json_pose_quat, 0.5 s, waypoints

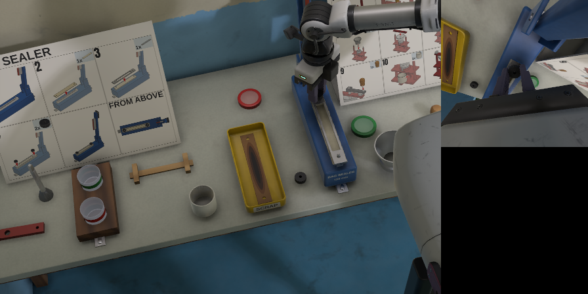R 746 162 96, 0 0 -100, 66 -75 0, 23. Camera -313 453 1384, 60 -3 -80, -19 -98 -10
{"arm": {"position": [0.746, 0.162, 0.096], "rotation": [0.001, -0.936, -0.353, -0.003], "gripper": 0.023}}

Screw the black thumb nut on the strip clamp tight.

{"arm": {"position": [0.744, 0.162, 0.095], "rotation": [0.000, -0.913, -0.407, -0.002], "gripper": 0.038}}
